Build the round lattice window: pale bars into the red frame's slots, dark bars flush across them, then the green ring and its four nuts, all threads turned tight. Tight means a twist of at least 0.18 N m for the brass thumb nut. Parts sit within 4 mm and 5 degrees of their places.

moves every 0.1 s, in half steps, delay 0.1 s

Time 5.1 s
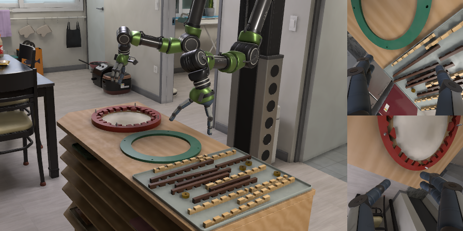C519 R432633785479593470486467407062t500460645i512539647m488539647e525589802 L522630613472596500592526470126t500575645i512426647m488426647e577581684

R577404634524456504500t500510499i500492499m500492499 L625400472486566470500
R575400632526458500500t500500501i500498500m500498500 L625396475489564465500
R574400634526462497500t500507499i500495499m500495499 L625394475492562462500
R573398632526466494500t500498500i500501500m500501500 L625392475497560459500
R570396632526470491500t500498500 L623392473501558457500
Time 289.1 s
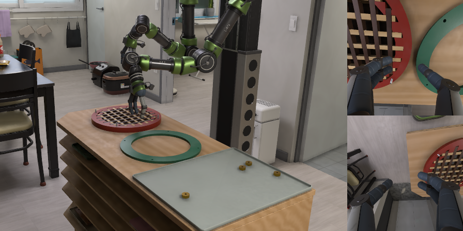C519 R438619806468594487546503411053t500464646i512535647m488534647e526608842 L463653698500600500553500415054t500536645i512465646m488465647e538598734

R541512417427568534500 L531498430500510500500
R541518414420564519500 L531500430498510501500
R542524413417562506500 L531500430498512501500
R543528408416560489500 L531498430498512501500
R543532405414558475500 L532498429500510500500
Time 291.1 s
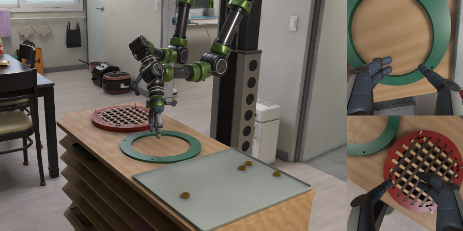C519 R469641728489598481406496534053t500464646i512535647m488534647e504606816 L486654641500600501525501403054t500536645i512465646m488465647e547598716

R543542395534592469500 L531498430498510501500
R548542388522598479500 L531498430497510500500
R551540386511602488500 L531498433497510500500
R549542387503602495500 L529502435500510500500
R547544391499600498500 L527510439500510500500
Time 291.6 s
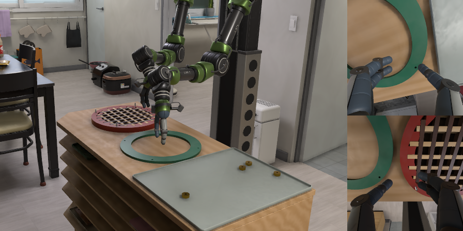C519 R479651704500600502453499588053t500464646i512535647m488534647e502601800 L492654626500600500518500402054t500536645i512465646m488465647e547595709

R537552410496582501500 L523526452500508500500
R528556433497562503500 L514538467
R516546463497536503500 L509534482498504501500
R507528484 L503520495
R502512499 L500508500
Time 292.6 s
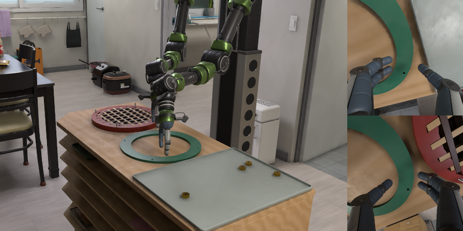C519 R483660692500600500486500599054t500464646i512535647m488534647e504598793 L494661620499600500514500401054t500536645i512465646m488465647e547593704

hold
L501496504
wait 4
L499496506
hold
hold
hold
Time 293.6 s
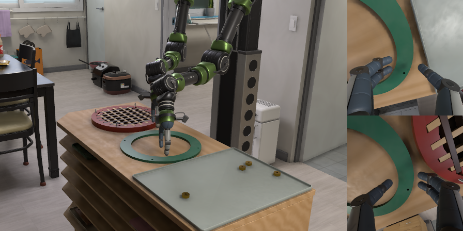C519 R483660692500600500486500599054t500464646i512535647m488534647e504598793 L494661620499600500514500401054t500536645i512465646m488465647e547593704

L500498503
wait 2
R503514503 L503526503502500499500
R504528505 L503550503
R507540505 L504560502
R507544505 L503550503
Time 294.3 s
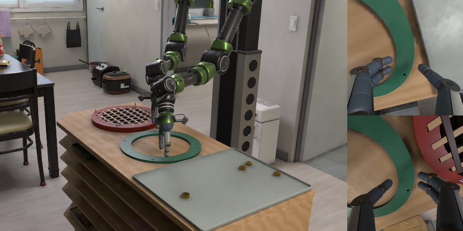C519 R484664693500600500486500599054t500464646i512535647m488534647e504598793 L494667620500600501514501401054t500536645i512465646m488465647e546592703

R505542503501502502500 L503534503
R504538505 L501522504
R503530503 L501514504
R500522503500500500500 L500508503
R500514503
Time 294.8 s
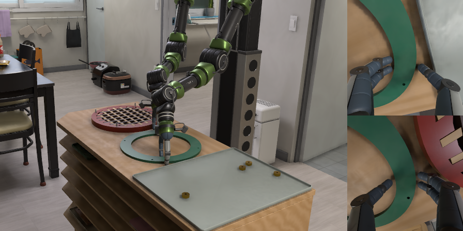C519 R485671693499600501486499599053t500464646i512535647m488534647e504598792 L495671620500600501514501401054t500536645i512465646m488465647e545590702

R498510501
R500510503
hold
Rt500498500 Lt500500501
hold
Li500500501
Rt500497501 L501508504503500500500
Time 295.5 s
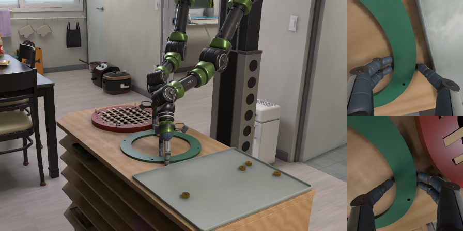C519 R485671693500600501486499599053t500465645i512535646m488535646e504597791 L495671620500600500514500401054t500536646i512465647m488465646e544590701

hold
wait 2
Rt500504500i500495500m500495500 Lt500495500i500505500m500505500
hold
Rt500505500 Lm500505500
Ri500495500m500495500 Lt500495500i500506500m500505500
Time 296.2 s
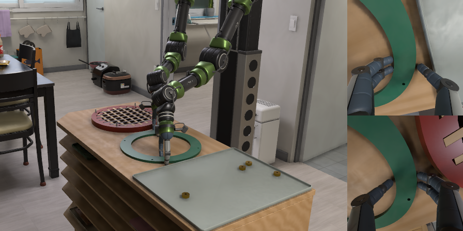C519 R485671692500600501486499599049t500467645i512533646m488533646e504597791 L495671620500600501514501401049t500534646i512468647m488469647e544590701

Rt500505500i500495500m500495500 Lt500495500m500501500
R499510506t500500501 Lt500495500i500506500
Rt500499500i500495500m500495500 Lt500495500i500506500m500499500
Ri500500501m500495500 Lt500495500i500506500
Ri500501500m500495500 Lt500495500i500506500
Ri500501500 Lt500494500i500501500
Rm500495500 Lt500499500i500502500m500501500
Lt500493498i500506498m500505499
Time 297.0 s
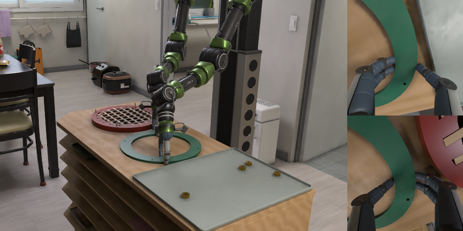C519 R484671693500600501486499599045t500466645i512530646m488528647e504597791 L494671620499600501514501401041t500530645i512473647m488471646e544590701

Lt500488497i500511497m500510498
Lt500484495i500514496m500512497
hold
Lt500485496i500513497
Rt500505499i500496499m500496499
Rt500511498i500492498m500491498
Rt500516496i500488497m500488497
Rt500513497i500489498
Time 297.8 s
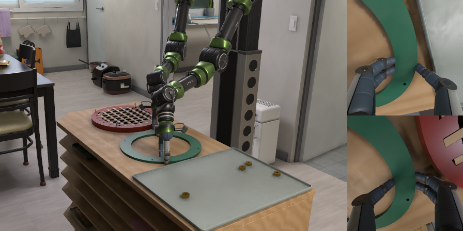C519 R484672693500600501486499599039t500471644i512528646m488526646e504597791 L494671620499600501514501401039t500529645i512474646m488472646e544590701

Rt500512498i500488498m500487498
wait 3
R501504504 L504502505
R501496504 L502494506
R501486504 L502484506
R501476504 L502472506
R500460503 L501458504
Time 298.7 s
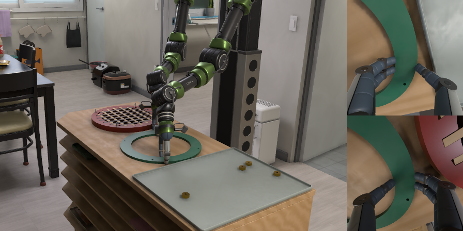C519 R484671693500600502486498599039t500471645i512527646m488526647e504598792 L494671620500600502514502401039t500529645i512474646m488473646e545591702

R501448504 L501448507
R496446514 L496444514
R489448525 L488448526
R474456547 L475456549
R460462572 L460462572
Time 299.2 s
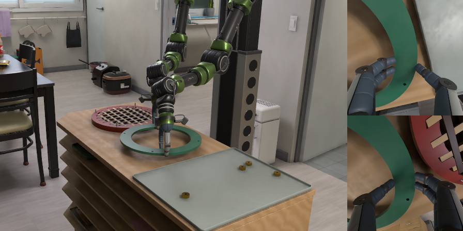C519 R484662695500600501486499599039t500471645i512527646m488526647e505600796 L494661622499600501514502401039t500529645i512474647m488473646e546593706

R447476596 L448474597
R438486613 L439484615
R433494623 L436494623
R433498626 L433498626
R431500624 L433500626
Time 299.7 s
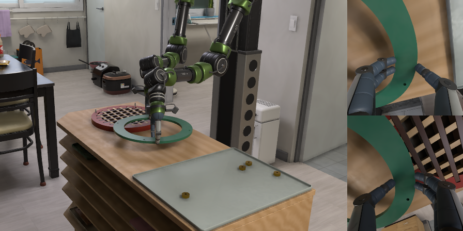C519 R472658714500600501486499599039t500471645i512527646m488526647e506606812 L483657642500600501514501401039t500529645i512474647m488473646e546598716

R431500624 L431500624
R430500625 L431500624
R431500627 L431500627
R431500627 L431500627
R431502627 L433500626
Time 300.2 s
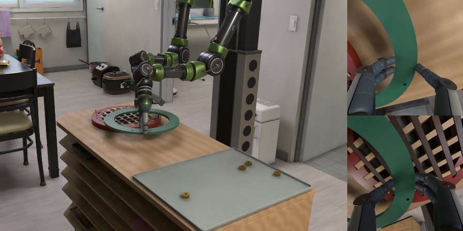C519 R459658739500600501486499599039t500471645i512527646m488526647e509608826 L469658666500600501514501401039t500529645i512474647m488473646e542599725

R431502624 L433500626
R433502623 L433498623
R436500615 L436498615
R445500603 L445498603
R457498580 L457498580
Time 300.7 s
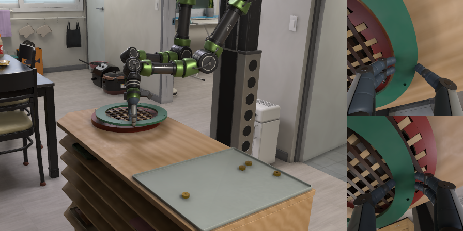C519 R445659763500600501486499599039t500471645i512527646m488526647e512609832 L455658690500600501514501401039t500529645i512474647m488473646e535597732

R472498557 L473496556
R486498533 L484496531
L496498514
R499500506
hold
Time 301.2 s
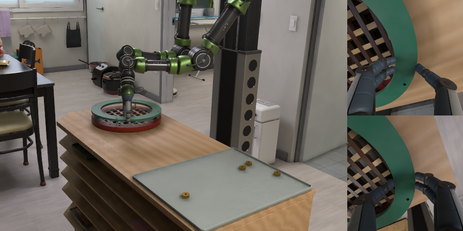C519 R440659772500600501486499599039t500471645i512527646m488526647e513609833 L450658699500600501514501401039t500529645i512474647m488473646e532595735

hold
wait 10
L503498497
hold
hold
L503498500
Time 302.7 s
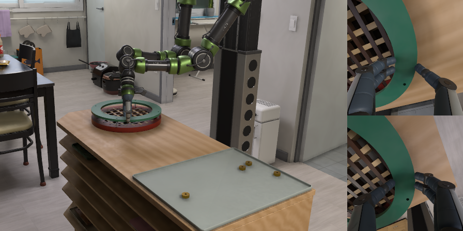C519 R440659772500600501486499599039t500470645i512527646m488525647e513609833 L450658699500600502514502401039t500529645i512473647m488472646e532595735

hold
R503500503 L501500502
R503504503 L501504502
R501508502 L501508502t500487497i500514496m500511497
R501510502 L503510500
R503510500 L503510500
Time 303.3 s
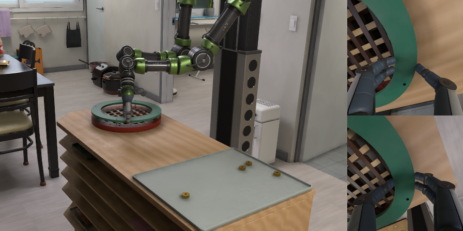C519 R440660773500600501486499599039t500470645i512527646m488525647e513609833 L450660699500600502514502401039t500529645i512473647m488472646e532595735

R503510500 L502510499
R503512500 L502510499
R503512500 L503512500
R503512500 L503512500
R503512500 L503510500
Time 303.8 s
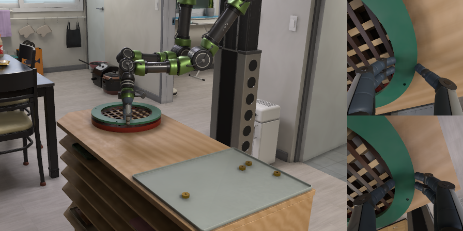C519 R440663773500600501486499599039t500470645i512527646m488525647e513609833 L450663699500600502514502401039t500529645i512473647m488472646e532595734

R501512502 L503510500
R501510502 L503510500
R501510502 L503512500
R503510500 L502510499
R503510500 L502508499
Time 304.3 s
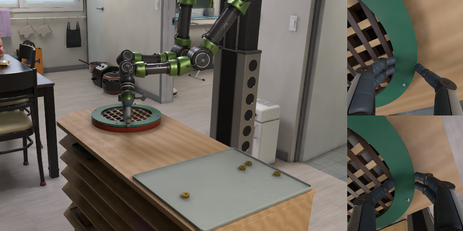C519 R440665773500600501486499599039t500470645i512527646m488525647e513609833 L450665699500600502514502401039t500529645i512473647m488472646e532595734

hold
R503498500 L503496500
hold
Rt500513496m500488496
hold
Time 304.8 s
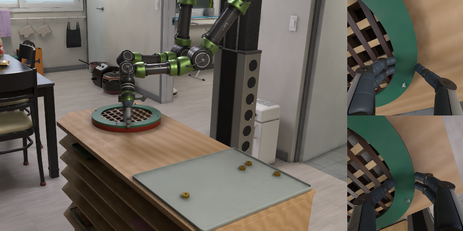C519 R440665772500600501486499599039t500470645i512527646m488525647e513609833 L450665699500600502514502401039t500529645i512474647m488472646e531595734

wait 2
Rt500507499i500495499m500494499 Lt500493499i500507499m500505499
R501496502t500500501i500500501m500500501 L502496499t500499500i500501500m500500501
Rt500499500i500502500m500502500 Lt500501500i500498500m500498500
Rt500498500i500503500m500503500 L502494499t500503500i500497500m500497500
R503488500t500497499i500504499m500504499 L503480500t500504500i500497500m500497500
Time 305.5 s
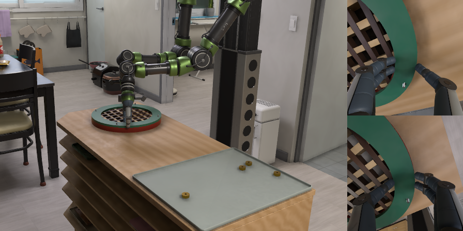C519 R440665773500600501486499599043t500468645i512528647m488527647e513609833 L450665699500600502514502401043t500531645i512471647m488470646e532595734

R503478500t500495500i500506500m500508500 L503462500t500505500i500493500m500495500
R503464500t500495500 L503448500i500494500m500496500
R503456500t500498501i500504500 L503446500
R503454500 L504460502i500499499
R502458499
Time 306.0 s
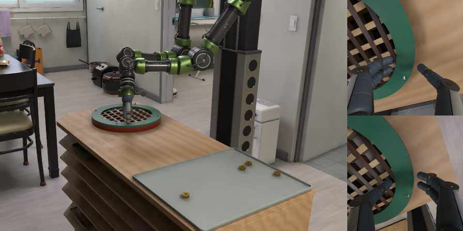C519 R440659773499600501486499599054t500463645i512534647m488534647e513609833 L450656699499600502514502401053t500535645i512465647m488466646e533595735

R503472500
L501496502
R501494502
hold
hold
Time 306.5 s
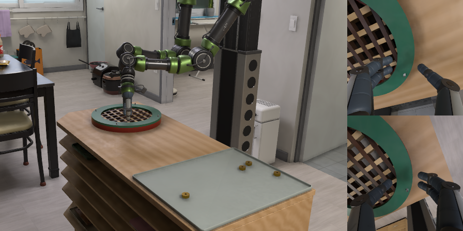C519 R440655773500600501486499599054t500464646i512535646m488535647e512609833 L450655699500600502514502401053t500535645i512466646m488466646e533595735

hold
B500502500
B500509500
B500520500
B500531500
B500541500
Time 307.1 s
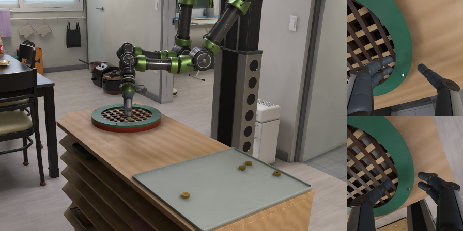C519 R444656768500600501486499599054t500464646i512535646m488535647e517609827 L454655694500600501514501401053t500535645i512466646m488466646e537596729

B500549500
L505498496 B501556500
R503498500 B501562500
B500566500
B500568500
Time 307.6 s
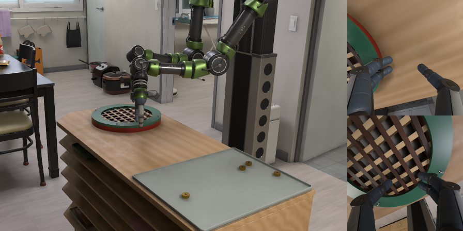C519 R462655742500600501486499599054t500464646i512535646m488535647e534609802 L472655669500600502514502401053t500535645i512466646m488466646e554595704

B500570500
B500570500
B500567500
B501563500
B501558500
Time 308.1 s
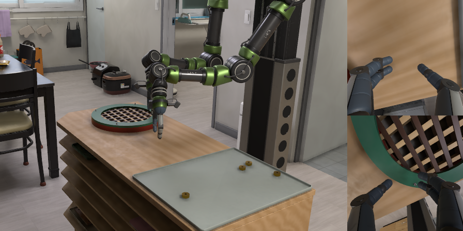C519 R483655712499600501486499599054t500464646i512535646m488535647e555609773 L493655639500600502514502401053t500535645i512466646m488466646e575595675

B500551500
B500543500
B500534500
B500524500
B500513500
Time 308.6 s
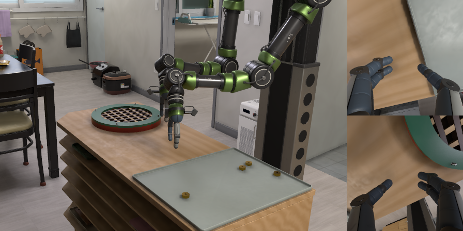C519 R495655696499600501486498599054t500464646i512535646m488535647e567609756 L505655622499600502514502401053t500535645i512466646m488466646e587595658

hold
hold
hold
hold
hold
